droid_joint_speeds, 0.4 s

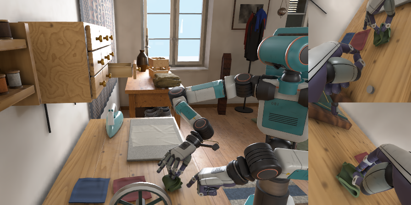R joints 68 64 -81 124 14 -72 86, 564 -268 39, 31 -7 -95, 92 -22 31, 2, tips 21 52 116, 21 70 123, 4 68 123, -14 120 112, -32 109 94. L joints 80 14 -68 66 91 -58 -39, 650 -99 89, 9 -13 -99, -17 97 -14, 0, tips 33 -78 94, 29 -110 116, 5 -29 74, -8 -26 69, -19 -28 64. Torso joints 289. Camera 1149 123 570, -72 -62 -31, -65 76 0

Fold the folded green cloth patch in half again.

[0.02, -0.02, 0.01, -0.05, 0.23, 0.01, -0.08, 1.00, 0.000, 0.000, 0.000, 0.000, 0.000, 0.000, 0.000, 0.000, 0.000, 0.000, 0.000, 0.000, 0.000, 0.000, 0.000, 0.00, 0.00, 0.00, 0.00, 0.00, 0.00, 0.00, 1.00, 0.000, 0.000, 0.000, 0.000, 0.000, 0.000, 0.000, 0.000, 0.000, 0.000, 0.000, 0.000, 0.000, 0.000, 0.000, 0.000]
